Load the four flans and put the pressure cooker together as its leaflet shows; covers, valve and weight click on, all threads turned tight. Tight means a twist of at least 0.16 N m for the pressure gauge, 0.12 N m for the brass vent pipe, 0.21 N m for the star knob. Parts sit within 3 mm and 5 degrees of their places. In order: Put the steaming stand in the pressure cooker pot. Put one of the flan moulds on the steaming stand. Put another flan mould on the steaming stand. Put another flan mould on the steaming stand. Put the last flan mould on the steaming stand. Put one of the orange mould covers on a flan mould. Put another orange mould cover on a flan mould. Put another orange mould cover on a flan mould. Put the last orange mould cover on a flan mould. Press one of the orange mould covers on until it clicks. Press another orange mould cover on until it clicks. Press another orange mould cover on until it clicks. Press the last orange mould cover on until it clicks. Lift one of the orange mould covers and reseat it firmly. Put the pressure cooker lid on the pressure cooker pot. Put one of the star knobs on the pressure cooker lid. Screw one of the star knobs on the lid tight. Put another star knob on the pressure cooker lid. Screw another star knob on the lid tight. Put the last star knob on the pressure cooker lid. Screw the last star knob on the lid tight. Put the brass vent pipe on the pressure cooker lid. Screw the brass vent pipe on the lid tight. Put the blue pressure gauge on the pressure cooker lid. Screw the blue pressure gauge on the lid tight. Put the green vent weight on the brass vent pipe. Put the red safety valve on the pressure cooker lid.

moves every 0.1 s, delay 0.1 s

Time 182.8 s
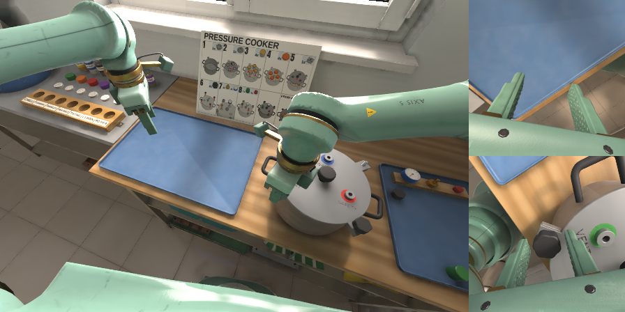C553 R527600299500600500550500586045e598533291 L444589341500600500531500405056e387533296 E508554

R500500499501443500500
R500499499501442500500
R500499500500446501500
R500500500500468501500
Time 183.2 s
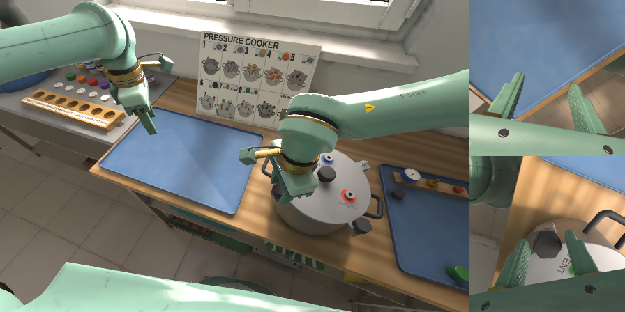C553 R527600299500600501466500594045e597526292 L444589341500600500531500405056e387533296 E508554

R500500500500489500500
R500499499
hold
hold
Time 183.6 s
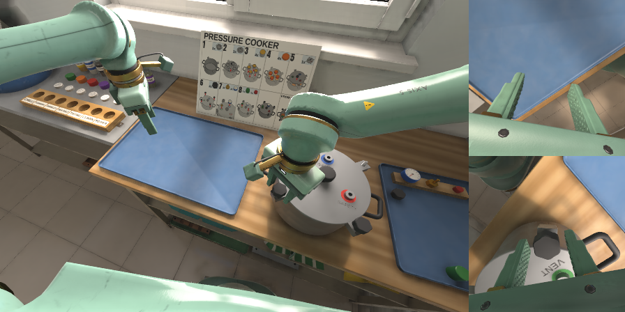C553 R527600299500600500441500581045e596525292 L444589341500600500531500405056e387533296 E508554

R500500500500500500500
R500500500500503500460
R500499499500509500460
R500499499500524500464
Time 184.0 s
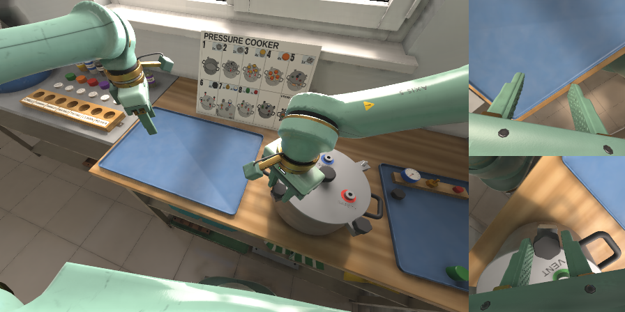C553 R527600299500600500444500583032e596525292 L444589341500600500531500405056e387533296 E508554

R500499499500542500500
R500499499499554500500
R501499499499559500500
R501499499499559499500e504519499
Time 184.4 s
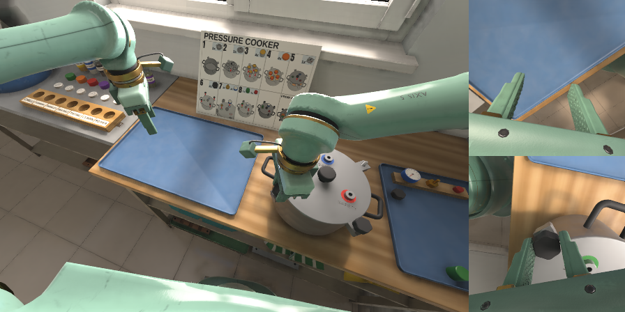C553 R527600299499600501505499600032e597529292 L444589341500600500531500405056e387533296 E508554

R501499499498560499500
R500499499498560500500
R500499499498559500500
R500499499498559501500
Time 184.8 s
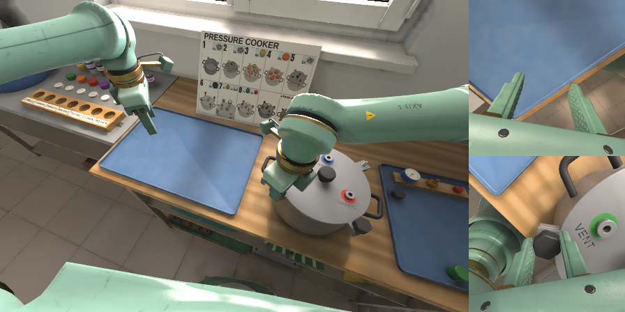C553 R527600299500600501581499559032e599537291 L444589341500600500531500405056e387533296 E508554

R500499499499559501500
R500499499499559501500
R500499499499558501500
R500499499499558501500
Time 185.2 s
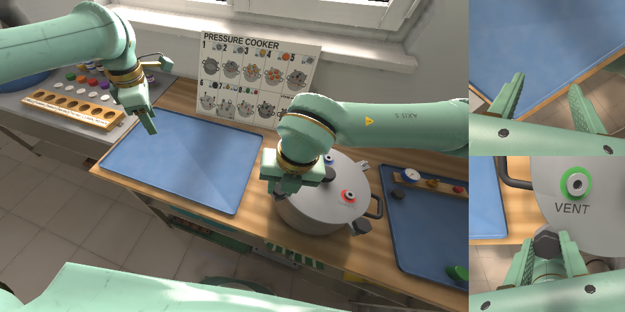C553 R527600299501600501597499474032e599544291 L444589341500600500531500405056e387533296 E508554

R500499499499559501500
R500499499499559501500
R500499500499559500500
R500499500499559500500
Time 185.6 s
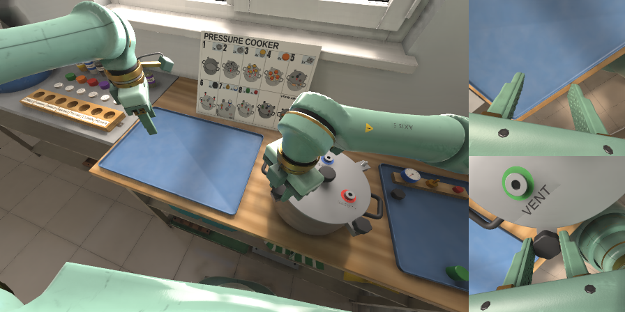C553 R528600299500600500542500409032e599552289 L444589341500600500531500405056e387533296 E508554

R500499500499559500500
R500499500499559500500
R500499500499558500500
R500499500499546501500
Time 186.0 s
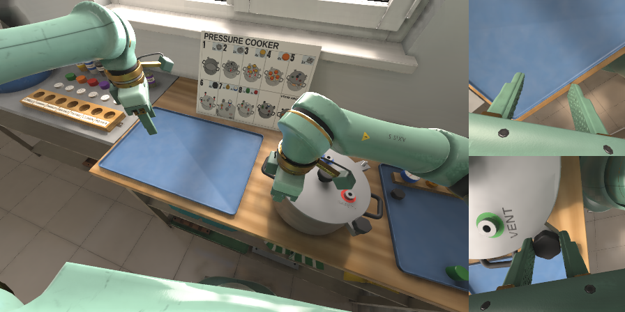C553 R527601299501600501456501410032e597560287 L444589341500600500531500405056e387533297 E508554

R500499500499522501500
hold
R501499500499500501500
hold
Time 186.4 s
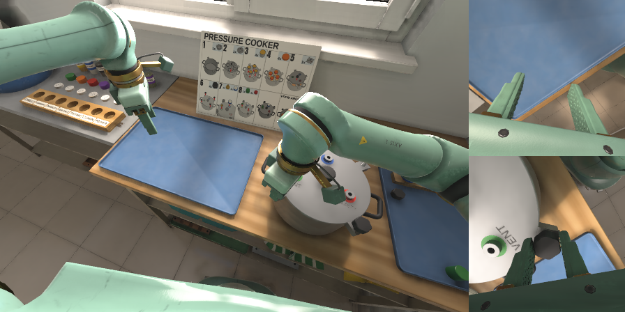C553 R527601299501600501431501428032e596564287 L444589341500600500531500405056e387533297 E508554

R501499500499496501514
R500499500499490501500
R500500500499476500500e501497501
R500500499500458500500
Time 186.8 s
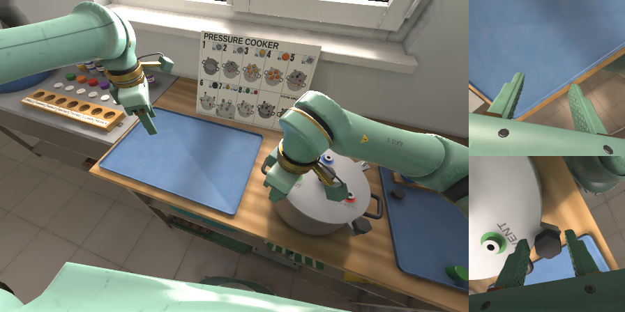C553 R527600299500600500439500421046e596563286 L444589341500600500531500405056e387533296 E508554

R499499499500446500500
R500499499501443501500
R500500499501444501500
R500500499501443500500
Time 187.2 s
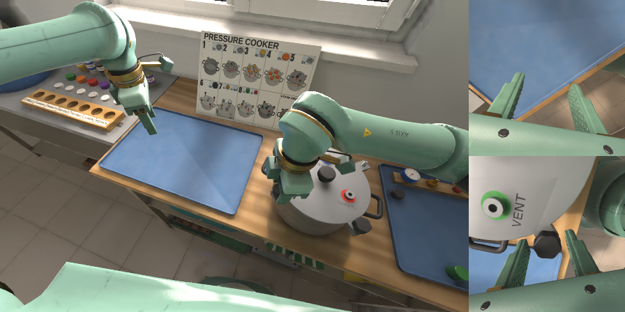C553 R528601299500600500513500401046e598557288 L444589341500600500531500405056e387533296 E508554

R500499500501443500500
R500499500500442500500
R500499499500442500500
R500499499501443501500
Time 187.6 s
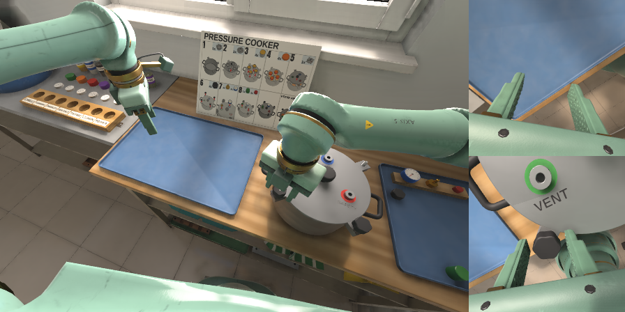C553 R528601299500600500584500446046e599549290 L444589341500600500531500405056e387533296 E508554

R500499499501444501500
R500499499501444500500
R499499500501443500500
R499499500500442501500
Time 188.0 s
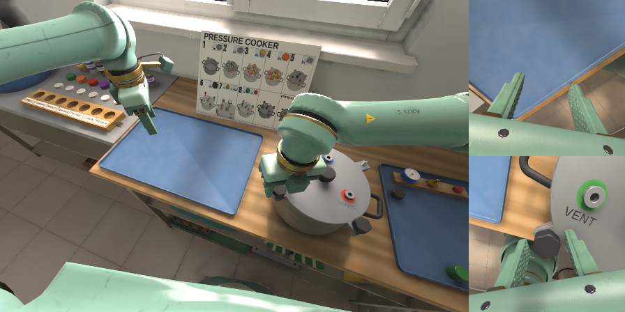C553 R527600299500600500596500528046e599541291 L444589341500600500531500405056e387533297 E508554

R500499499500443501500
R501499499501442500500
R500499499501442500500
R499500499500443501500
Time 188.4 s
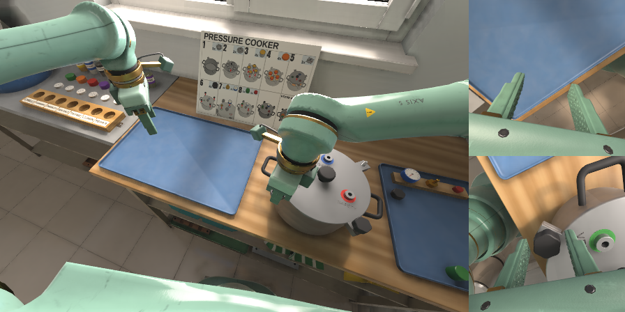C553 R528600299500600500540500592046e598533291 L444589341500600500531500405056e387533297 E508554

R500500500500444501500
R501499500501443501500
R500499499501456500500
R499499499500479500500
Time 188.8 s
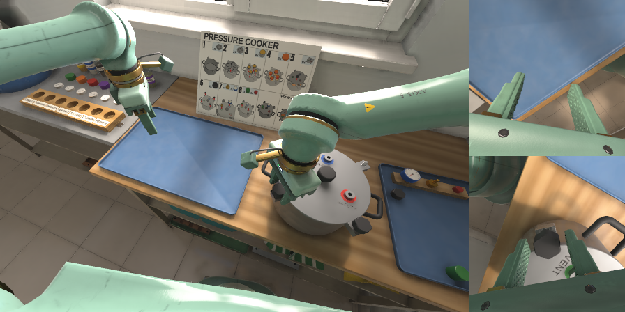C553 R528600299500600500459500591046e597527292 L444589341500600500531500405056e387533296 E508554

hold
hold
hold
R500500499500506500460
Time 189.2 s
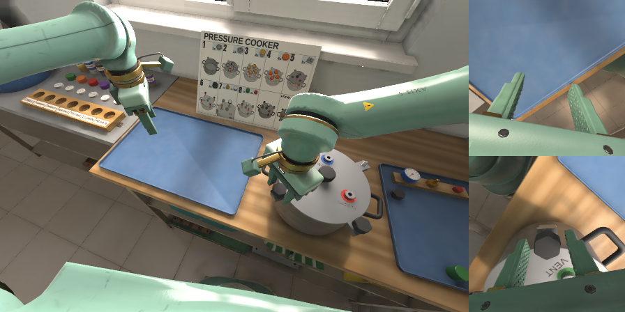C553 R527600299500600500450500587046e596525292 L444589341500600500531500405056e387533296 E508554

R500500500500515500460
R501500500500533500463
R501500500500549499500
R501500499499555499500
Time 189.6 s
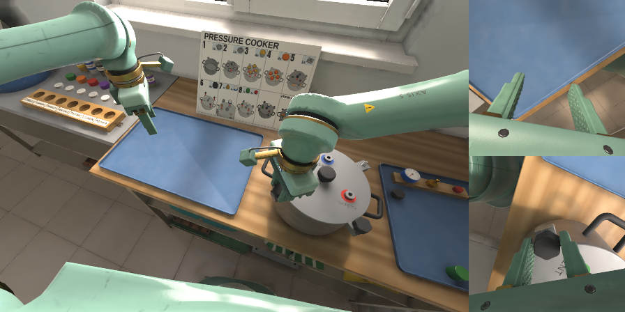C553 R527600299500600500483500598032e597527292 L444589341500600500531500405056e387533297 E508554

R501500499499557500500
R501500499499557500500
R501500499499558500500
R501500499498557500500
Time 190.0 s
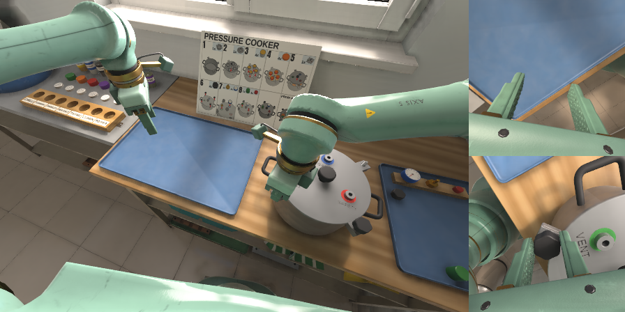C553 R527600300500600501563499577032e598533291 L444589341500600500531500405056e387533296 E508554

R501500498498557500500e503521498
R501500498498557501500
R500500498499556501500
R500500498499557501500
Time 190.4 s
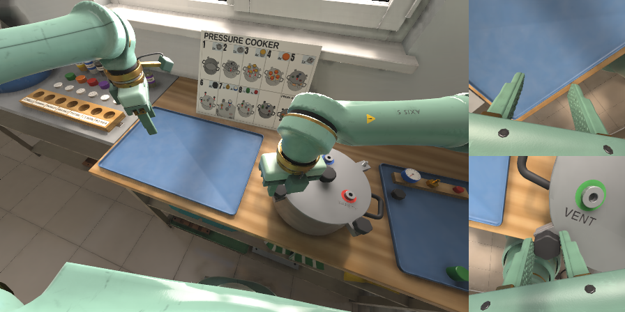C553 R528600299500600501600500503032e599541291 L444589341500600500531500405056e387533296 E508554

R500500499499557501500
R500500499499556501500
R500500499499557501500
R500500499499557500500
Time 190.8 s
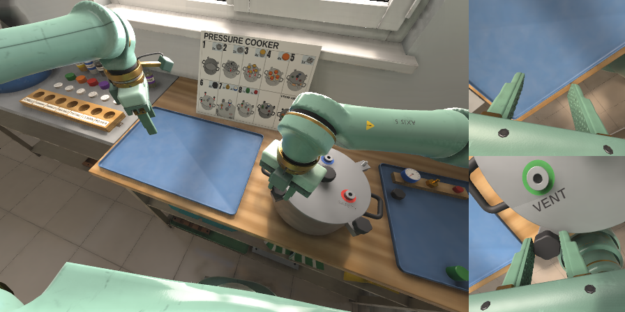C553 R528600299500600501568500427032e599549290 L444589341500600500531500405056e387533296 E508554

R500500499499557500500
R500500500498557500500
R499500500498558501500
R500500500499558501500
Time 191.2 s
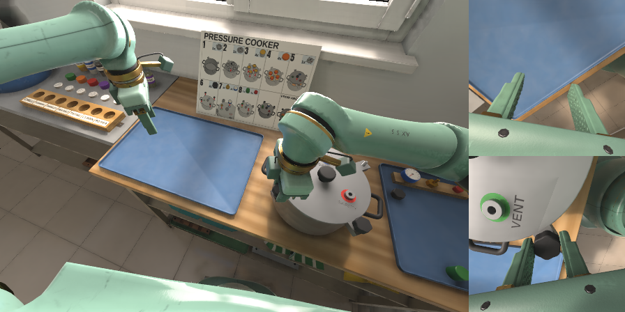C553 R528600299500600501489501401032e598557288 L444589341500600500531500405056e387533297 E508554

R500500500499552500500
R500500501499533500500
R500500501499512501500
hold
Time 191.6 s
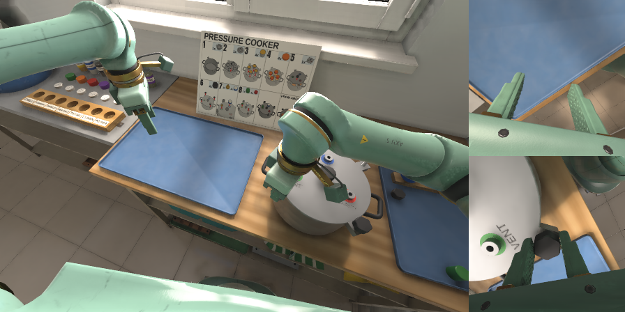C553 R528601299501600501433501425032e596563287 L444589341500600500531500405056e387533297 E508554

hold
R500500501500493501513
R500500501500484501500
R500500500500467500500
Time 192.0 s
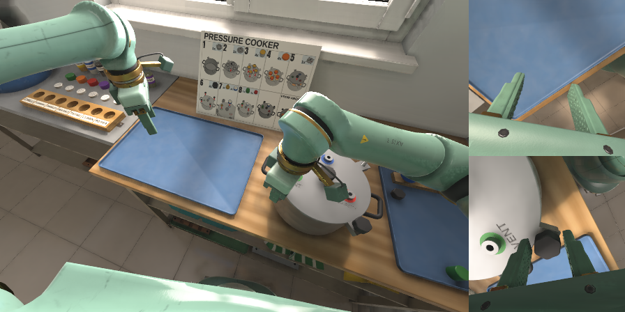C553 R528601299500600501438501422045e597563287 L444589341500600500531500405056e387533297 E508554

R500499499500451500500e503487503
R499499499500445501500
R499499500501443501500
R500500499501443500500
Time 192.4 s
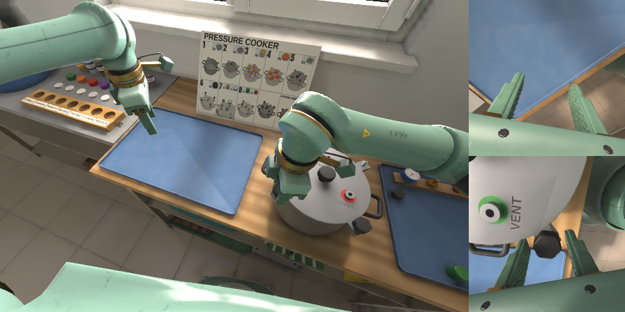C553 R527601299500600500505500400045e598558288 L444589341500600500531500405056e387533297 E508554

R500499499501443500500
R500499499500444500500
R500499499500444501500
R500499500501443501500
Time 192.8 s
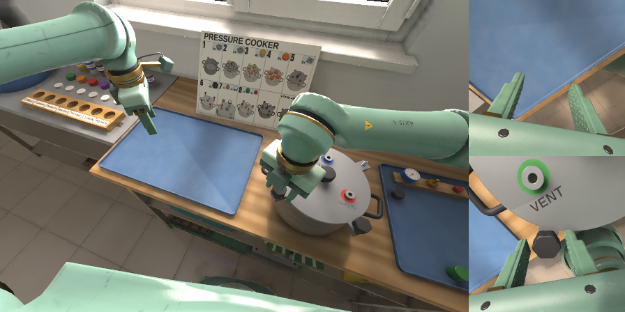C553 R527601299500600500578500438045e599549290 L444589341500600500531500405056e387533297 E508554

R500499500501443501500
R500499499501443500500
R500499499501444500500
R500500499501444501500
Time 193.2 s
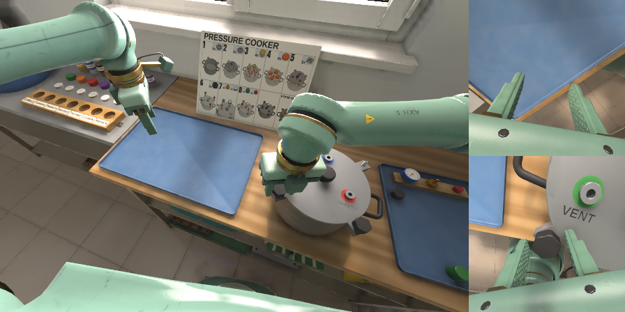C553 R528601299500600500598500519045e599541291 L444589341500600500531500405056e387533296 E508554

R500500499500444501500
R500499500500444500500
R499499500501444500500
R499499499501444501500
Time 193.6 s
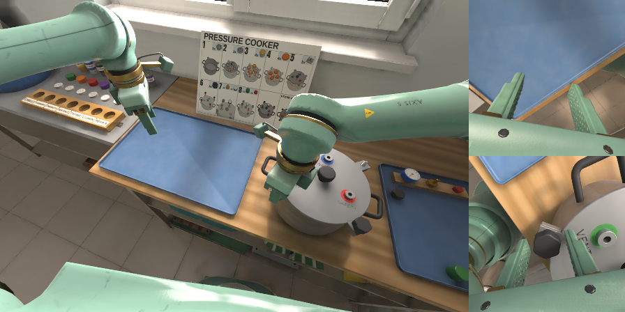C553 R528601299500600500551500586045e598534291 L444589341500600500531500405056e387533296 E508554

R500499499501443501500
R501499499501443500500
R500500500500444500500
R500500500500444500500
